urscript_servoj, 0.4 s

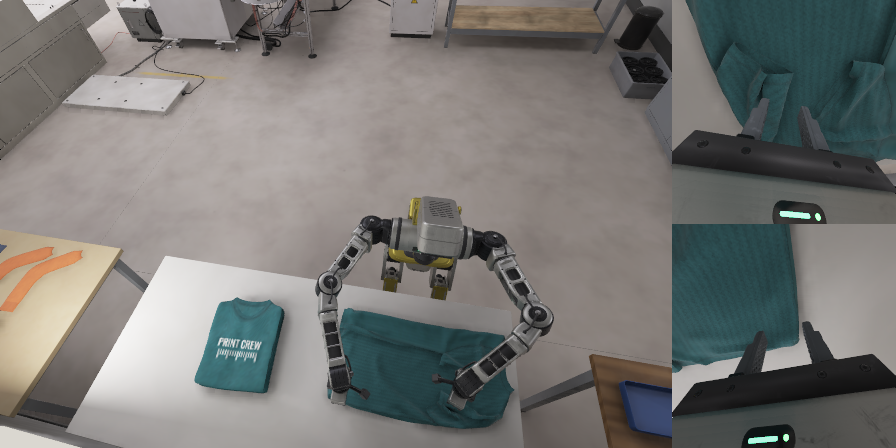R joints 96 25 -106 50 -77 81 -68, 605 -237 75, 3 1 -100, 100 1 3, 50. L joints 98 25 -107 73 -79 80 -64, 536 143 67, 0 0 -100, -94 33 0, 42. Torso joints 336. Base. Camera 816 -134 1391, -57 -17 -81, -21 98 -6
servoj([1.6726, 0.4416, -1.8493, 0.8647, -1.3519, 1.4204, -1.1839]) # right
rq_move(138) # right
servoj([1.7149, 0.4434, -1.8639, 1.2787, -1.3750, 1.3933, -1.1119]) # left
rq_move(159) # left
set_torso([0.336])
set_base([0.000, 0.000, 0.0000])

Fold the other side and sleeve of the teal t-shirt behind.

servoj([1.6481, 0.3828, -1.8430, 0.7658, -1.3625, 1.3912, -1.2193]) # right
servoj([1.7013, 0.3805, -1.8536, 1.2235, -1.3730, 1.3975, -1.1311]) # left
